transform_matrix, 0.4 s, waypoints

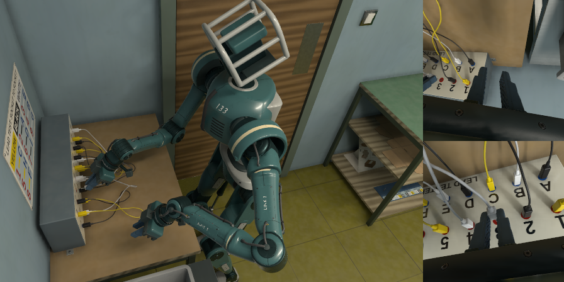R 585 -10 144, 66 0 -76, 0 100 -1, 12. L 453 233 161, 63 -24 -74, 35 94 -1, 22. Base. Camera 482 843 1176, -28 -65 -70, -94 32 8
right matrix: -0.755 0.000 0.655 0.585 -0.004 1.000 -0.004 -0.010 -0.655 -0.005 -0.755 0.144; gripper: 0.012
left matrix: -0.691 0.352 0.632 0.453 0.256 0.936 -0.242 0.233 -0.677 -0.005 -0.736 0.161; gripper: 0.022
base: 0.000 0.000 0.000

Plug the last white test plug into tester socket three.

right matrix: -0.753 -0.007 0.658 0.590 -0.008 1.000 0.000 -0.010 -0.658 -0.005 -0.753 0.142; gripper: 0.000
left matrix: -0.690 0.352 0.632 0.453 0.256 0.936 -0.242 0.233 -0.677 -0.006 -0.736 0.161
